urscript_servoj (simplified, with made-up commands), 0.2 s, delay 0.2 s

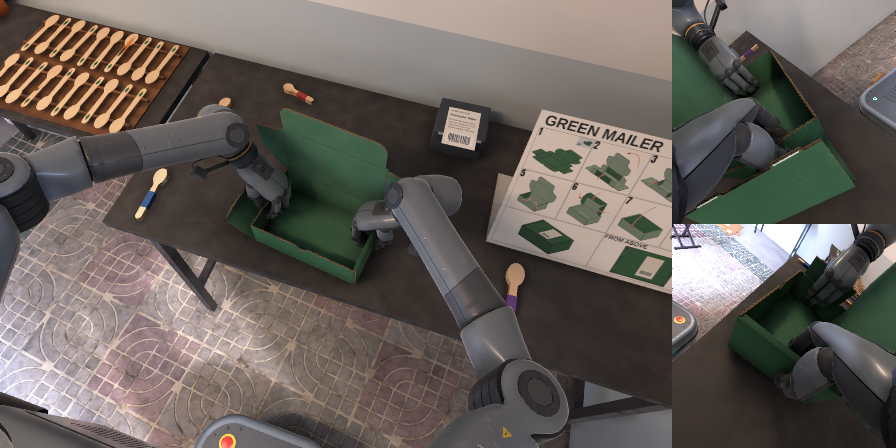R joints 56 47 -58 80 99 -66 -54, 619 -128 812, -6 -7 -100, 3 100 -7, 3, tips 16 38 122, 25 58 123, 6 57 124, -13 55 120. L joints 72 46 -79 74 119 -61 -63, 619 109 822, -8 8 -99, 8 99 7, 0, tips 17 -40 123, 24 -53 123, 6 -54 125, -13 -47 119. Torso joints 628. Base. Camera 209 -184 1659, 45 15 -88, 32 -95 0
right: servoj([0.9741, 0.8132, -1.0112, 1.3955, 1.7347, -1.1507, -0.9371])
right: rq_move(247)
right: set_thumb([0.016, 0.038, 0.122])
right: set_index([0.025, 0.058, 0.123])
right: set_middle([0.006, 0.057, 0.124])
right: set_ring([-0.013, 0.055, 0.120])
left: servoj([1.2609, 0.8107, -1.3809, 1.2965, 2.0820, -1.0698, -1.1060])
left: rq_move(255)
left: set_thumb([0.017, -0.040, 0.123])
left: set_index([0.024, -0.053, 0.123])
left: set_middle([0.006, -0.054, 0.125])
left: set_ring([-0.013, -0.047, 0.119])
set_torso([0.628])
set_base([0.000, 0.000, 0.0000])

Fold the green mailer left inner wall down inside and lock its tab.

right: servoj([0.9757, 0.7973, -1.0203, 1.4173, 1.7344, -1.1769, -0.9771])
right: rq_move(255)
right: set_thumb([0.022, 0.069, 0.107])
right: set_index([0.023, 0.039, 0.115])
right: set_middle([0.006, 0.048, 0.119])
right: set_ring([-0.013, 0.051, 0.118])
left: servoj([1.2482, 0.9499, -1.4324, 1.5156, 2.0622, -0.9388, -0.9732])
left: set_thumb([0.025, -0.075, 0.104])
left: set_index([0.023, -0.036, 0.115])
left: set_middle([0.006, -0.038, 0.116])
left: set_ring([-0.013, -0.046, 0.118])
set_torso([0.629])
set_base([0.000, 0.000, 0.0005])
